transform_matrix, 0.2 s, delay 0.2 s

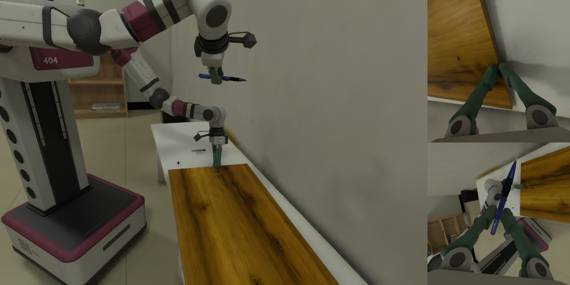R 541 135 415, -18 68 -71, 18 -68 -71, 10. L 495 309 28, 19 -22 -96, -62 73 -29, 5. Camera 798 -448 510, -36 83 -43, 90 43 7
right matrix: 0.966 0.184 -0.183 0.541 0.260 -0.682 0.683 0.135 0.001 -0.707 -0.707 0.415; gripper: 0.010
left matrix: -0.761 -0.620 0.192 0.495 -0.649 0.728 -0.223 0.309 -0.001 -0.294 -0.956 0.028; gripper: 0.005

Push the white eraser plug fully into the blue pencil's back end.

right matrix: 0.966 0.184 -0.183 0.541 0.259 -0.683 0.683 0.135 0.001 -0.707 -0.707 0.415; gripper: 0.000
left matrix: -0.761 -0.598 0.252 0.494 -0.649 0.700 -0.297 0.311 0.001 -0.390 -0.921 0.026; gripper: 0.008
